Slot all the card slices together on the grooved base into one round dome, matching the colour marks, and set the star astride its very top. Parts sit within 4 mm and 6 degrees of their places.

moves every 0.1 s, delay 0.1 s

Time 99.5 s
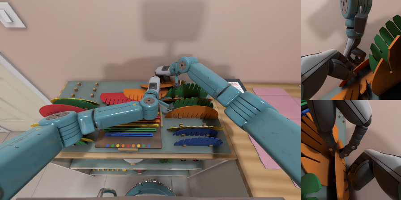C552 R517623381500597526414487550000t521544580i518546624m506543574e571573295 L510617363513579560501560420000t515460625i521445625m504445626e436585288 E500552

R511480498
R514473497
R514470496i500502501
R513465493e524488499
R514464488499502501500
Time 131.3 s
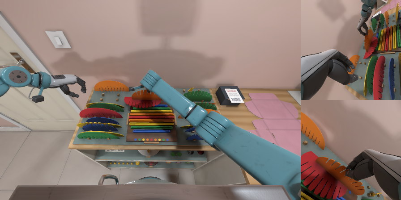C552 R499629369501600506503494600000t515542624i521555625m504555625e551587288 L416610346509599510436514425020t515470625i521436625m504436625e372555258 E500552

R501478508495500500500e501477517
R500476503e507482513
R501482501e506489508
R500491500e503496503
hold
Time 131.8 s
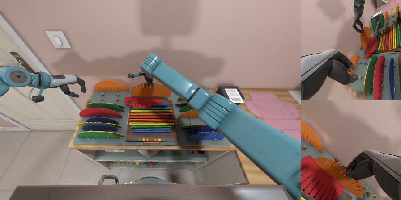C552 R500619372500600500503500600000t515542624i521555625m504555625e551576296 L416610346509599510436514425020t515470625i521436625m504436625e372555258 E500552

hold
hold
R502486498e508492506
R505473494e515489508
R515470484e527498503
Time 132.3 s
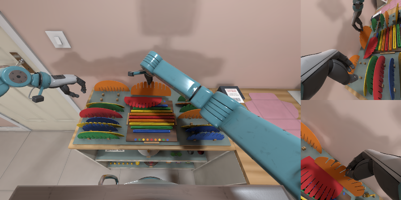C552 R500615371500600500503500600000t515542624i521555625m504555625e553575297 L416610346509599510436514425020t515470625i521436625m504436625e372555258 E500552

R525476472e536508497
R533483464
R536489461
R536493460499499500500t500507497i500493497m500495497
R536494460
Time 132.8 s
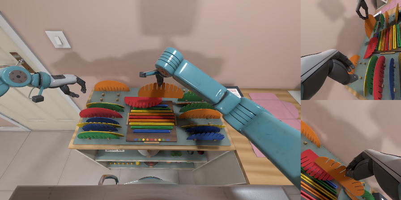C552 R515605355500600501503499600000t515542624i521555625m504555625e572578294 L416610346509599510436514425020t515470625i521436625m504436625e372555258 E500552

R538495461
R540498464499499499500
R543503468i499494498m500497499
R546508472e547499469
R548514478
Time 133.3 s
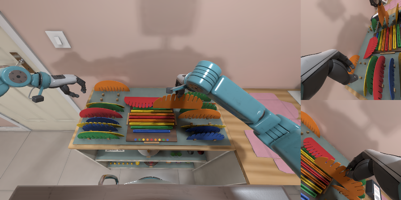C552 R536604336500600501501499600000t515542624i521554625m504555625e594583282 L416610346509599510436514425020t515470625i521436625m504436625e372555258 E500552

R548518484499499500500
R548522489e539494458
R547524493
R544526495500499500500
R539527495
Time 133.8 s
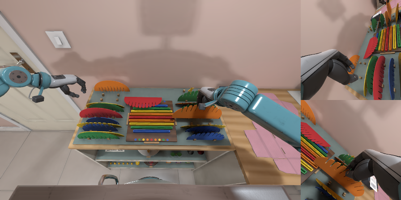C552 R561615329500600500500500600000t515542624i521554625m504555625e616580262 L416610346509599510436514425020t515470625i521436625m504436625e372555258 E500552

R527527496
R513524498
R504515500
hold
R500501500
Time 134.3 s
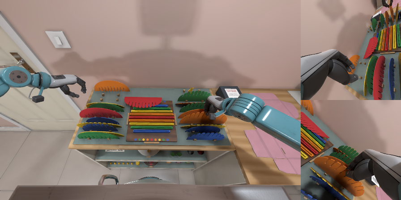C552 R571626328500600500500500600000t515542624i521554625m504555625e623577251 L416610346509599510436514425020t515470625i521436625m504436625e372555258 E500552

hold
hold
R500500500501500499500
R500501500502500499500
R500501500502500499500i500493498m501496498
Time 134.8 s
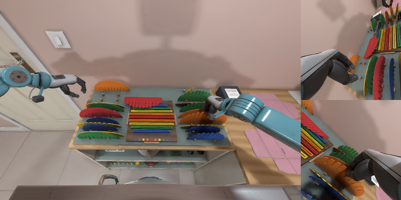C552 R571626328501600501500499600000t515542624i521554625m504555625e623577251 L416610346509599510436514425020t515470625i521436625m504436625e372555258 E500552

hold
hold
R500501501501501501500
R500502501
R501503500501501501500
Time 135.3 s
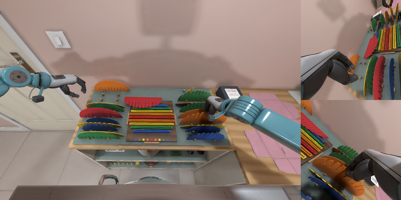C552 R571627328501600503500497600000t515542624i522554625m504555625e623577250 L416610346509599510436514425020t515470625i521436625m504436625e372555258 E500552

R501504500
R500504500
R499505500
R500506500
R500508499
